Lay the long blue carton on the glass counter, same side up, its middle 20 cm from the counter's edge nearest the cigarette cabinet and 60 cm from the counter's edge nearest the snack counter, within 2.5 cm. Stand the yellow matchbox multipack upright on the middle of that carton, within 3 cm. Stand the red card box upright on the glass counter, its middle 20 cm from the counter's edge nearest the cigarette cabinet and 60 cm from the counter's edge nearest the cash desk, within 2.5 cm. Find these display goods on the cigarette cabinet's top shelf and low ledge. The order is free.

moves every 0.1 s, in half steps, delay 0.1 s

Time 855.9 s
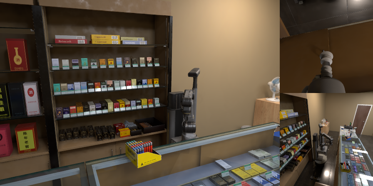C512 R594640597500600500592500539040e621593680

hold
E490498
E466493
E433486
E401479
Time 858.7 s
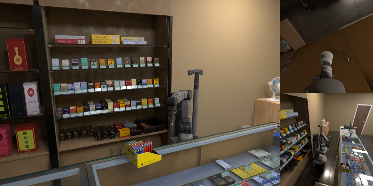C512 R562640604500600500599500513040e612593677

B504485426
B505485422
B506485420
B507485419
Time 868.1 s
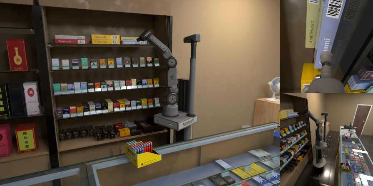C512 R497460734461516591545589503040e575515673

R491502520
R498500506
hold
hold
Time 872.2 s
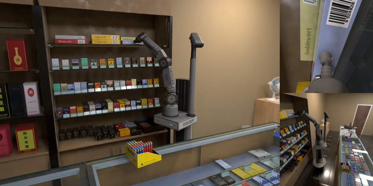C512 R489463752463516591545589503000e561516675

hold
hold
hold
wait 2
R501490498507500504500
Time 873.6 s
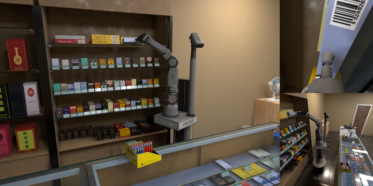C512 R496455734463493592537591521000e580515674

R538498399
R530494396500494500500
R516490394501488498500
R496482399501478498500
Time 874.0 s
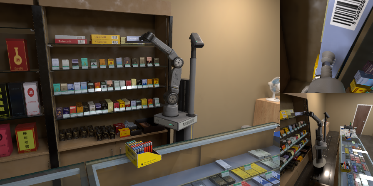C512 R504455711461493592536591522000e588516674

R474476403499468498500
R462472410499464498500
R461470412499462498500
R464472408499462498500
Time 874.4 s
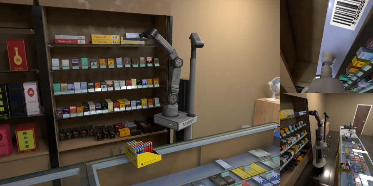C512 R500450690443495582532590528000e584515672

R465476406500462500500
R465484404500462500500
R467490405500462500500
R469500406501462498500
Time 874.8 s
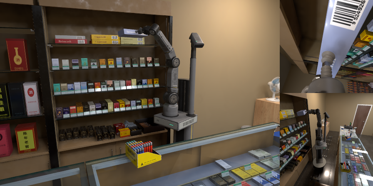C512 R493445669421498562525590535000e576515669

R472508404501462498500
R474520403500462500500
R476528403500462500500
R478538406500462500500
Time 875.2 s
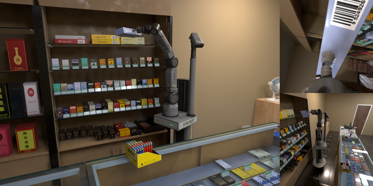C512 R486447648407499537515590540000e573515667

R479548408500462500500
R483556410500462500500
R486560413500462500500
R488564413500462500500
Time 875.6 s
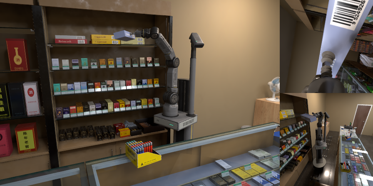C512 R482457627400500509504590542000e577515669

R492566414502464501500
R496566415502464499500
R500566415501464498500
R506566416500464500500
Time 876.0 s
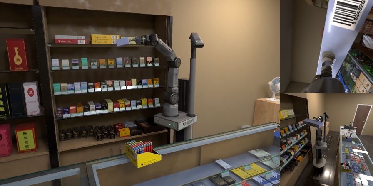C512 R480471607402501481493590543000e580515672

R510568417500462500500
R513568418500462500500
R517568420500462500500
R522570419500462500500
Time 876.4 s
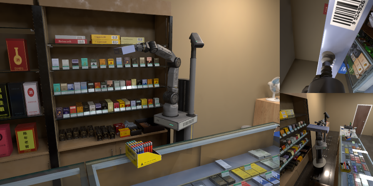C512 R482486589411502455482590539000e580515672

R525570422500462500500
R530568425500462500500
R533568430500462500500
R537570432500462500500
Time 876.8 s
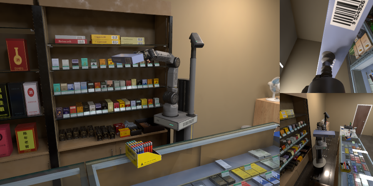C512 R488501571428502431472590532000e578515671

R541572433500462500500
R546572436500464500500
R551572440500464500500
R554572443500466500500
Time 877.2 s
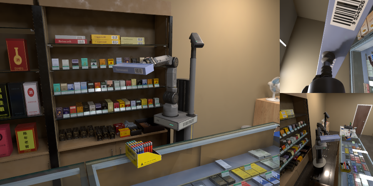C512 R497517556450503414464590524000e574515669

R556574445500468500500
R559574448500470500500
R562574451498470499500
R562574453498472499500
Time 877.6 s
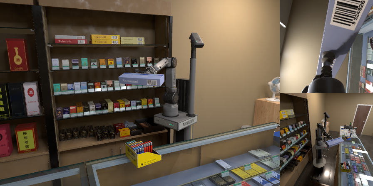C512 R510534543473504404460591515000e570515663

R563574454499474502500
R565574456499476502500
R566574459498476499500
R566576459498478499500
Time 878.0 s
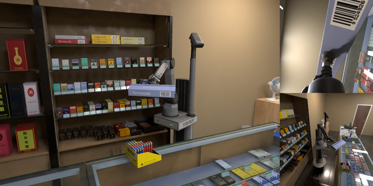C512 R522548534490503401458590507000e564516655

R568574459498478499500
R568574459498480499500
R568574461498482499500
R568574461498482499500
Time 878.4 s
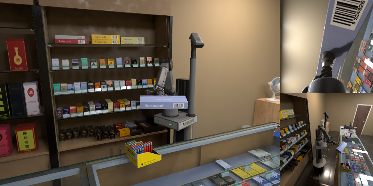C512 R539567524509502400458591498000e559520644

R569574462498482499500
R569574462498484499500e491536433
R569574464498484499500
R568576466498482499500
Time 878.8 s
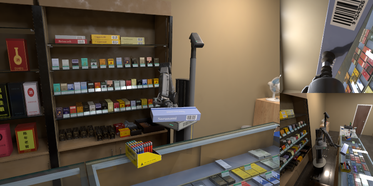C512 R554584515522502402459591492000e555527630

R566576465498482499500
R565578465499484502500
R561578464501486502500
R550572465504488501500
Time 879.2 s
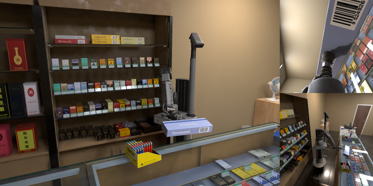C512 R569601507534502406460591487000e554538615

R539566468506492502500
R531560472507496504500
R524554474509496505500
R519552472510498503500
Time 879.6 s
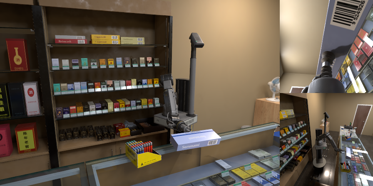C512 R577614501540506408459590488000e555549605

R516550473510498503500
R512542479509500505500
R506532485507500504500
R505522491
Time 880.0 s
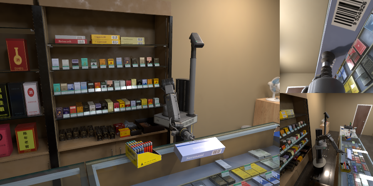C512 R582626494541515410456590495000e556556599

hold
hold
hold
R500502500
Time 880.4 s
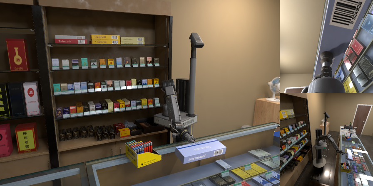C512 R582629493541516410455589496000e557558598

R501506498
R500510494
R500512492
R500510494
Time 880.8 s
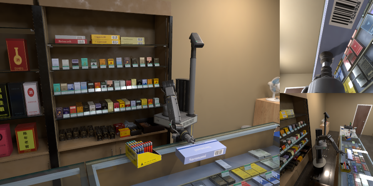C512 R582631492541516410455589496000e557559598

R499510496
R501512498
R500512500
R500512500
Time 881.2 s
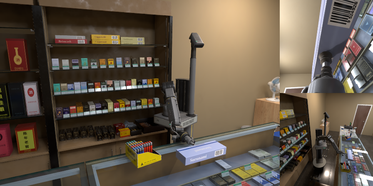C512 R582633492541516410455589496000e557561596

R500512500
R501514498
R500500500502500501500
hold
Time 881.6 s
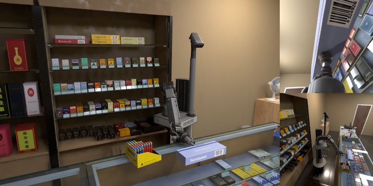C512 R582634492541516410455589495000e557563596

hold
hold
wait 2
R502500499502500501530
hold
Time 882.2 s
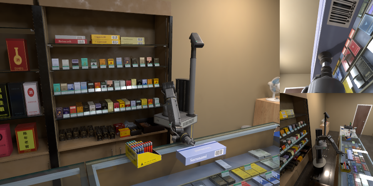C512 R582634492541516410455589496000e557562596

hold
R500500500
hold
hold
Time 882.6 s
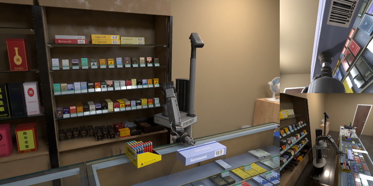C512 R582634492541517410455589496040e557562596

R499500502
R494498513
R488492526
R482482539
R475474549
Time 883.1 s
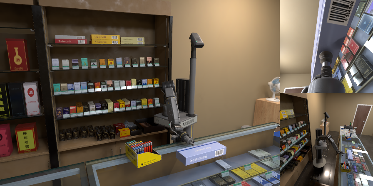C512 R581633495541517410455589496040e556560598

R458472557500508500500
R441476560498518499500
R430490555498528499500
R421504548498534499500
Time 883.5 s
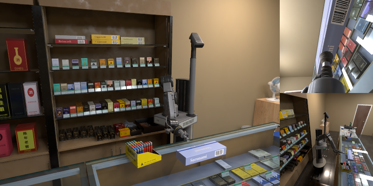C512 R572627507534516408455589499040e554549605

R419510549498538499500
R418510553498538499500
R417510557498538501500
R416512561498538501500
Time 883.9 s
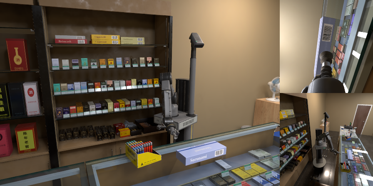C512 R554628518508515401457590510040e553545609

R417512563498538499500
R419516564498538499500
R418520566498538501500e478506504
R420524566498538501500
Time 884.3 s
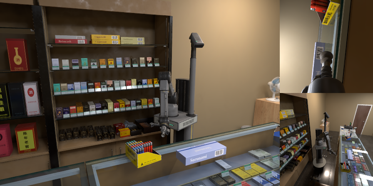C512 R538631530483514402460590519040e551543611

R422526569498538499500
R424528567498538499500
R425532570499538502500
R427536572499538502500
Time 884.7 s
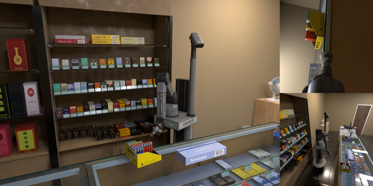C512 R518637547453512413468590530040e546546611

R431540572500538500500e465534490
R431542572500538500500
R435542573498538501500
R441544574498538501500
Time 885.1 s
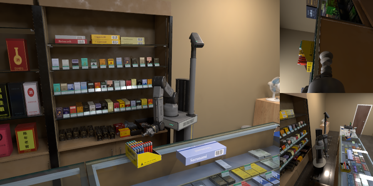C512 R503646563430512430477590538040e539553608

R444544577499538502500
R448544579499538502500e461546499
R453546582500538500500
R456546585500538500500
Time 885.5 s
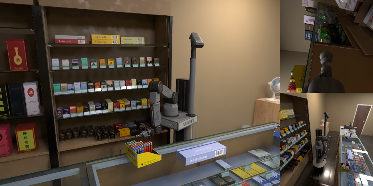C512 R490655580413510452487590542040e531563607

R460544586499538502500
R462544587499538502500e459548511
R465544590500538500500e458548517
R469544591500538500500e461546518
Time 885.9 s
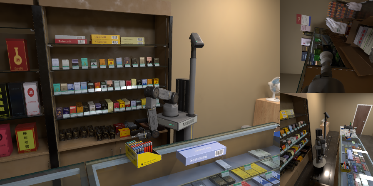C512 R481665599403509479499590543040e523574608

R472542594499538502500e463546520
R474540597499538502500e461544526
R476540597500538500500e459544534
R478538598500538500500
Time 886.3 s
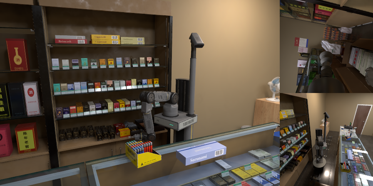C512 R475673617400508504509590542040e514584613

R481538601500538500500
R483536601501538502500
R483536599501536502500e467538542
R485534600500536500500
